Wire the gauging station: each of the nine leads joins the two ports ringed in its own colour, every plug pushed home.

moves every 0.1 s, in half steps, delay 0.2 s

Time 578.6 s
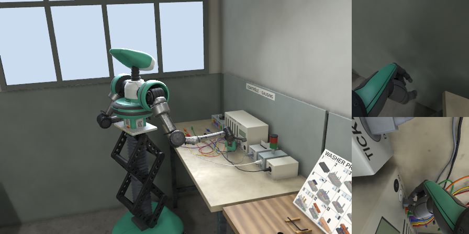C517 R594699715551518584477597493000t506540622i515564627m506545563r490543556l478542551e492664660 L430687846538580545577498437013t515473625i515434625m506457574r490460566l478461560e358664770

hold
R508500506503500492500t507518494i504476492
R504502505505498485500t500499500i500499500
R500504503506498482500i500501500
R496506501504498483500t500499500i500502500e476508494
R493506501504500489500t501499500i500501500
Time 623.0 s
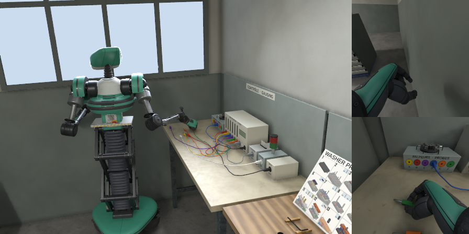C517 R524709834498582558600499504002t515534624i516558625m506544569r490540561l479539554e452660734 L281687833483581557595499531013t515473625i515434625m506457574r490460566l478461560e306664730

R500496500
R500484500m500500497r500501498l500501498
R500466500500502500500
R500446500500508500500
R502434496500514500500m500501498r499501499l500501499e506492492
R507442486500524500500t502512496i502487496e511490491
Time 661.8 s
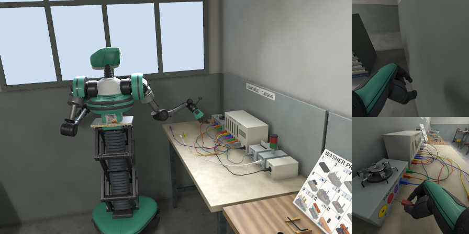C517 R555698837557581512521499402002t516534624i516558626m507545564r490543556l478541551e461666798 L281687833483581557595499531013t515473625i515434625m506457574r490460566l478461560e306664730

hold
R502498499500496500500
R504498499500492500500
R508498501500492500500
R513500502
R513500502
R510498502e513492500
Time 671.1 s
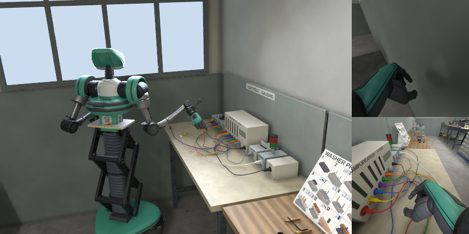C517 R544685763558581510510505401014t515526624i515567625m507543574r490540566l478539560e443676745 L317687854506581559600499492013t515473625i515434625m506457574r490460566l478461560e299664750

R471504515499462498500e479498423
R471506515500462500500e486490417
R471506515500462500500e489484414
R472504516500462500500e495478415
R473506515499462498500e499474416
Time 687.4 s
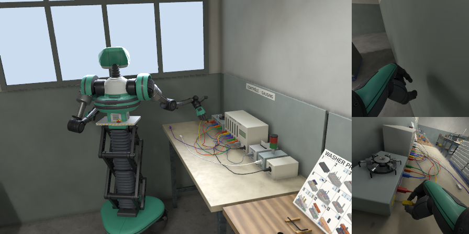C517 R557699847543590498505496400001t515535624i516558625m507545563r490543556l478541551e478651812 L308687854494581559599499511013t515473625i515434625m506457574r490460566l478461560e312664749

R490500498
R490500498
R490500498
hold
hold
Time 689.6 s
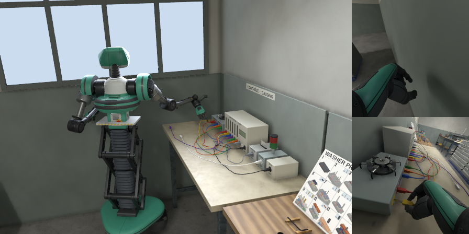C517 R557697848543590498505496400001t515535624i516558625m507545563r490543556l478541551e478650813 L308687854494581559599498511013t515473625i515434625m506457574r490460566l478461560e312664749

R496502498
R492500499
R489500499
R489500496
hold
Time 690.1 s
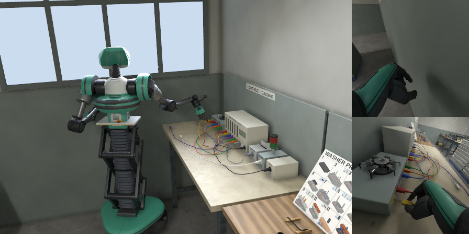C517 R556698848543590499505496400001t516535624i516558625m507545563r490543556l478541551e477652812 L309687854494581559599499511013t515473625i515434625m506457574r490460566l478461560e312664749

hold
hold
R503510497
R505518493500498500500
R505516493
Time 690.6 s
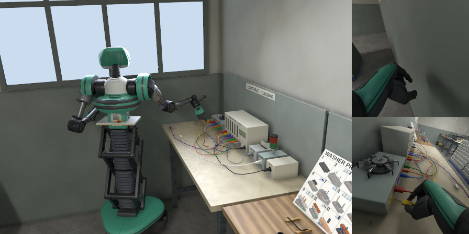C517 R555698847543590499505496400001t516535624i516558625m507545563r490543556l478541551e476653811 L308687854494581559599499511013t515473625i515434625m506457574r490460566l478461560e312664749

R503506497
R507500502
R508498503
R510498502
R510500502
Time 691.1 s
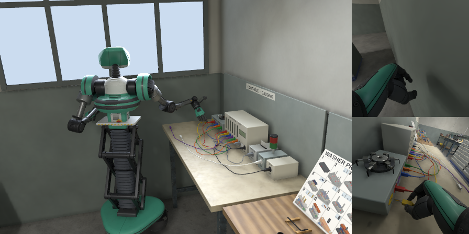C517 R556701847543590499506496400001t516535624i516558625m507545563r490543556l478541551e477652811 L308687854494581559599499511013t515473625i515434625m506457574r490460566l478461560e312664749

hold
hold
R503500500
hold
hold
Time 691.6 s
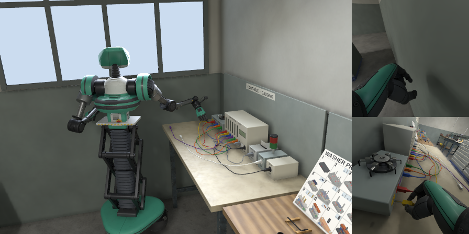C517 R557701847543590499506496400001t515535624i516558625m507545563r490543556l478541551e478651812 L308687854494581559599499511013t515473625i515434625m506457574r490460566l478461560e312664749

R499500498
R493500498
R487500498
R487498498
R490500498
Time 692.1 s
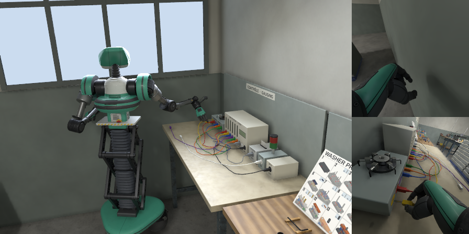C517 R556701847543590499506496400001t516535624i516558625m507545563r490543556l478541551e476653811 L308687854494581559599499511013t515473625i515434625m506457574r490460566l478461560e312664749

R496500498
hold
hold
R500492503
R500484506
R499480508
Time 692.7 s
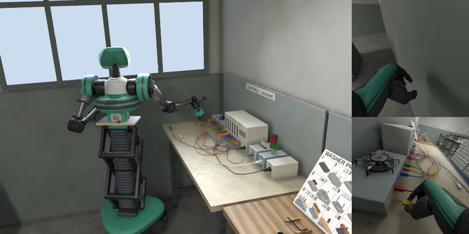C517 R555701846543590499506496400001t516535624i516558625m507545563r490543556l478541551e476654810 L308687854494581559599499511013t515473625i515434625m506457574r490460566l478461560e312664749

R498482507
R500490506
R503496503t503523491
R507498502
R510498502
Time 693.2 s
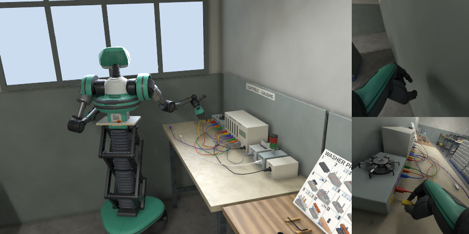C517 R555697848543590499506496400001t516535624i516558625m507545563r490543556l478541551e476652812 L308687854494581559599499511013t515473625i515434625m506457574r490460566l478461560e312664749

R510500502
R510500502
hold
hold
hold
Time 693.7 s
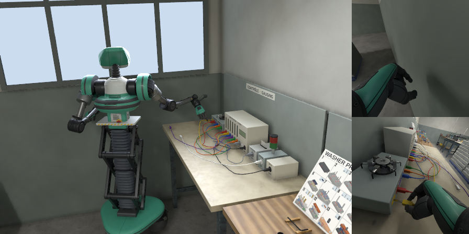C517 R556697849543590499506496400001t514535624i516558625m507545563r490543556l478541551e477650813 L308687854494581559599498511013t515473625i515434625m506457574r490460566l478461560e312664749

R500502500
R493502498
R489502496
R486500496
hold
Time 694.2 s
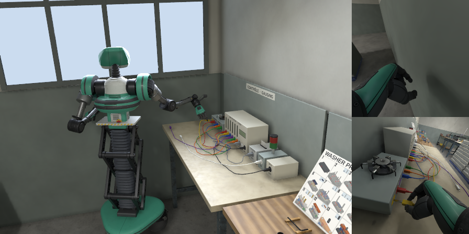C517 R556697848543590499506496400001t515535624i516558625m507545563r490543556l478541551e476652812 L308687854494581559599499511013t515473625i515434625m506457574r490460566l478461560e312664749

hold
hold
hold
R503506495498502501500
R505510488
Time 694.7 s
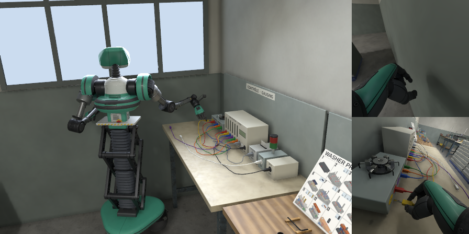C517 R554697848543590499506496400001t515535624i516558625m507545563r490543556l478541551e475653811 L308687854494581559599499511013t515473625i515434625m506457574r490460566l478461560e312664749

R505508490500502500500
R506502498
R507498502
R508498501
R510500502
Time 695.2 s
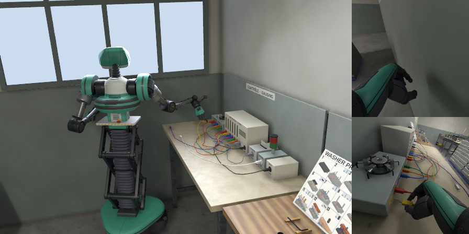C517 R556698847543590498505496400001t515535624i516558625m507545563r490543556l478541551e477652811 L308687854494581559599499511013t515473625i515434625m506457574r490460566l478461560e312664749

R510500502
R507498502
hold
hold
hold
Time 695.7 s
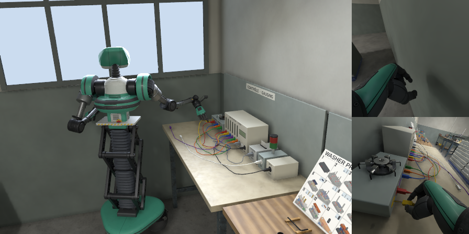C517 R557698847543590498504496400001t515535624i516558625m507545563r490543556l478541551e478651812 L308687854494581559599499511013t515473625i515434625m506457574r490460566l478461560e312664749

hold
R502500506
R502498511
R503498513
R505498515
R506498510
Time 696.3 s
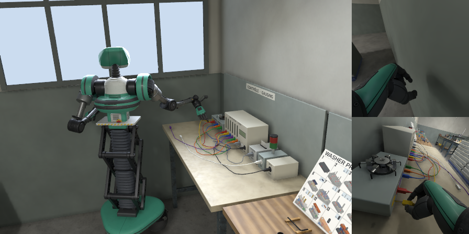C517 R557698848543590498504496400001t515535624i516558625m507545563r490543556l478541551e478649813 L308687854494581559599499511013t515473625i515434625m506457574r490460566l478461560e312664749

R508498506
hold
hold
R501502502
R494502500
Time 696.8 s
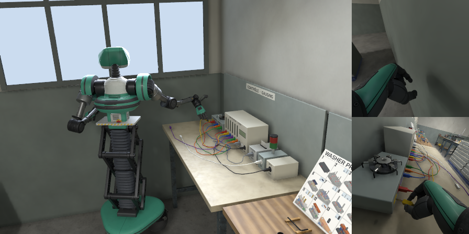C517 R557698850543590498504495400001t517535624i516558625m507545563r490543556l478541551e479647815 L308687854494581559599498511013t515473625i515434625m506457574r490460566l478461560e312664749

R490502498
R487500498
R486498496
R486500496
R490500498
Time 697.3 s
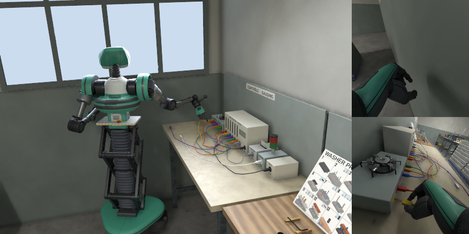C517 R556698849543590498504496400001t517535624i516557625m507545563r490543556l478541551e477651813 L309687854494581559599499511013t515473625i515434625m506457574r490460566l478461560e312664749

hold
hold
hold
R505504496501490502500t501523491
R506506492503480500500
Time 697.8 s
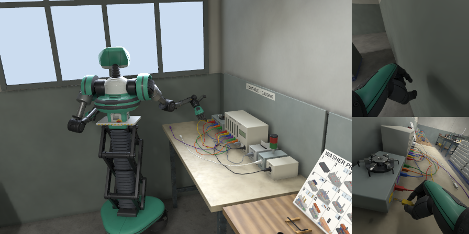C517 R554698849543590498504496400001t517535624i516557625m507545563r490543556l478541551e476652813 L308687854494581559599499511013t515473625i515434625m506457574r490460566l478461560e312664749

R505506493503484500500
R503502497
R506500500
R507500502
R510498502
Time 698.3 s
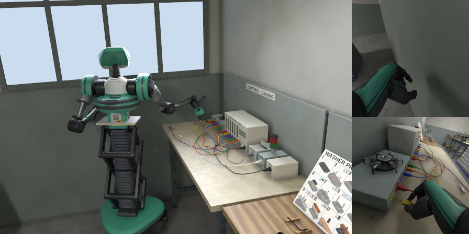C517 R555699848542590504514497401001t516535624i516557625m507545563r490543556l478541551e475656809 L308687854494581559599499511013t515473625i515434625m506457574r490460566l478461560e312664749

R511498504
hold
hold
hold
hold
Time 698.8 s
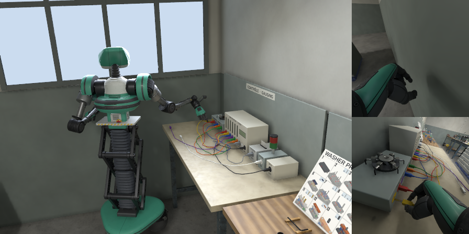C517 R557699848542591503514497401001t515535624i516558625m507545563r490543556l478541551e476654810 L308687854494581559599498511013t515473625i515434625m506457574r490460566l478461560e312664749

R500500500
R496500498
R495500497
R492500497
R490500498
R489500499
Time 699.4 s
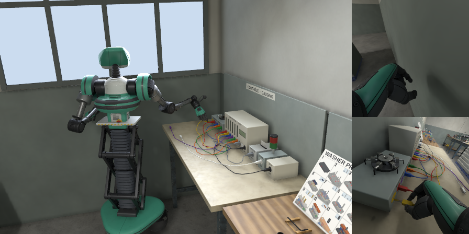C517 R556699848543590503514497401001t515535624i516558625m507545563r490543556l478541551e475656809 L309687854494581559599499511013t515473625i515434625m506457574r490460566l478461560e312664749

hold
hold
hold
R503500500500506500500
R503500500499512498500
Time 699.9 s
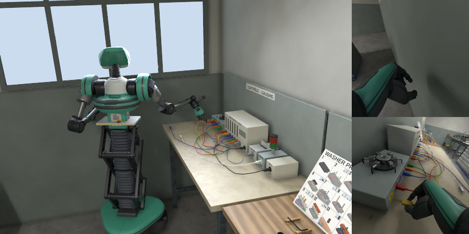C517 R554699848542590503514497401001t515535624i516557625m507545563r490543556l478541551e474656808 L308687854494581559599499511013t515473625i515434625m506457574r490460566l478461560e312664749

R504498502499510498500
R504498502
R507498502
R508500501
R511500501
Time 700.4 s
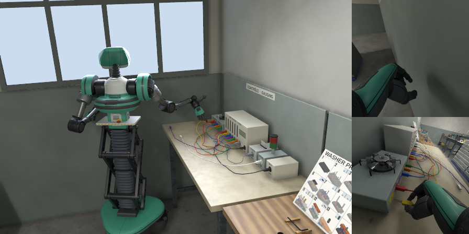C517 R555699848543590500508497400001t515535624i516558625m507545563r490543556l478541551e476653811 L308687854494581559599499511013t515473625i515434625m506457574r490460566l478461560e312664749

R511500501
R507498502
R504498502
hold
hold
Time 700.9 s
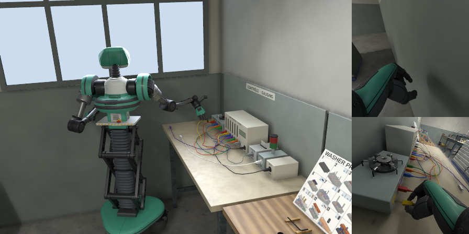C517 R557699848543590500508497400001t514535624i516558625m507545563r490543556l478541551e477651812 L308687854494581559599499511013t515473625i515434625m506457574r490460566l478461560e312664749

R497500500
R493500498
R487500498
R487500498
R492500497
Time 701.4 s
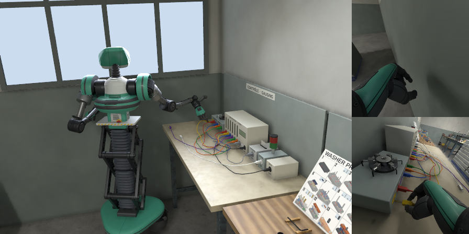C517 R556699848543590501508497400001t514535624i516558625m507545563r490543556l478541551e476653811 L308687854494581559599499511013t515473625i515434625m506457574r490460566l478461560e312664749

hold
hold
hold
R500498500498506501500
R500496497497510500500
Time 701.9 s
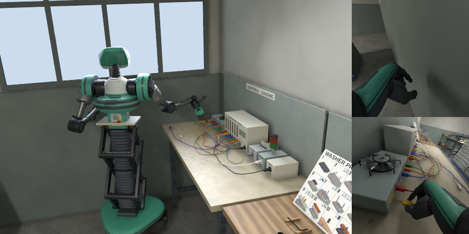C517 R555699848543590500508497400001t515535624i516558625m507545563r490543556l478541551e475654810 L308687854494581559599499511013t515473625i515434625m506457574r490460566l478461560e312664749

R503496497497508500500
R504498499
R506498500
R508500501
R510500502
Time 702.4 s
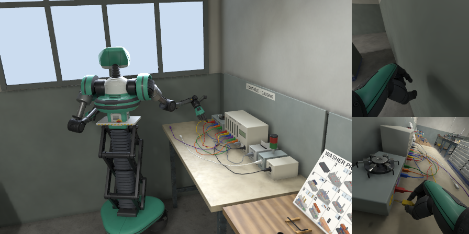C517 R556699847543590497503495400001t515535624i516558625m507545563r490543556l478541551e477651812 L308687854494581559599499511013t515473625i515434625m506457574r490460566l478461560e312664749

R510500502
R507498502
hold
hold
hold
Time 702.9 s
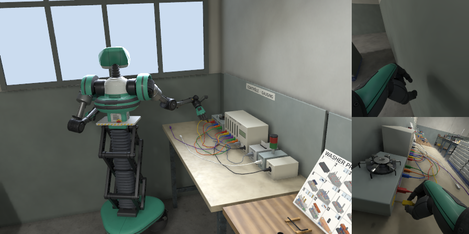C517 R557699848543590497503495400001t514535624i516558625m507545563r490543556l478541551e478649813 L308687854494581559599499511013t515473625i515434625m506457574r490460566l478461560e312664749

R493500498
R483500496502500499500
R483500496503496492500
R487500498504494483500
R492500497503492479500t505523491
R493500498506492479500
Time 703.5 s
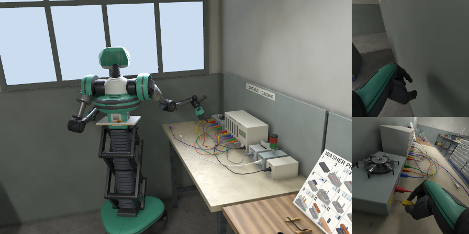C517 R555699847545589499504496400001t514535624i516558625m507545563r490543556l478541551e476653811 L308687854494581559599499511013t515473625i515434625m506457574r490460566l478461560e312664749

R496498498506492479500
R496500498506492479500
R495500497504492478500
R493500498504492480500
R496500498502494487500
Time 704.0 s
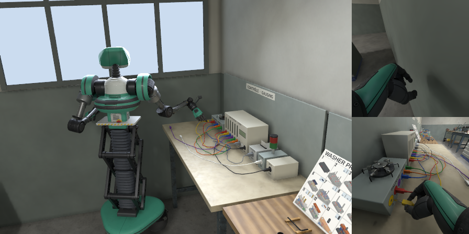C517 R554698847562578507512500401001t516535624i516557625m507545563r490543556l478541551e469663802 L308687854494581559599499511013t515473625i515434625m506457574r490460566l478461560e312664749

hold
hold
R504498499497494508500
R507496499495488515500
R510496499495490512500
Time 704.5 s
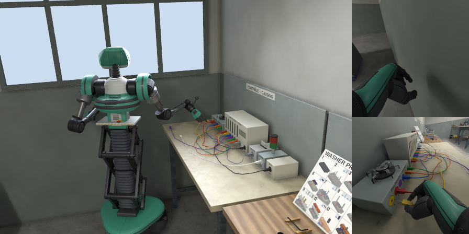C517 R554698847567574510516500401001t516535624i516557625m507545563r490543556l478541551e467665800 L308687854494581559599499511013t515473625i515434625m506457574r490460566l478461560e312664749

R508498501500496506500
R508500501
R510500502
R511500504
R511498504
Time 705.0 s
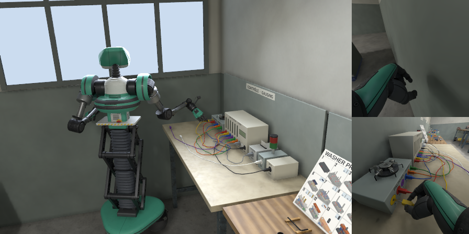C517 R556698847561578512521499402001t516535624i516557625m507545563r490543556l478541551e469664800 L308687854494581559599499511013t515473625i515434625m506457574r490460566l478461560e312664749

hold
Rt502523491
hold
hold
R506500500
